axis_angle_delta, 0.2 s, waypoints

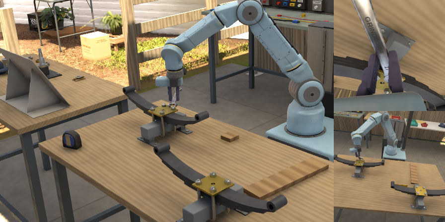R 452 -340 125, 1 1 -100, -65 76 0, 18. Camera 1645 1115 824, -57 -73 -37, -77 64 -7

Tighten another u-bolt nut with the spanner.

position: 0.3 0.4 -0.1; rotation: -0.98 -0.21 0.06 0.1; gripper: 0.0
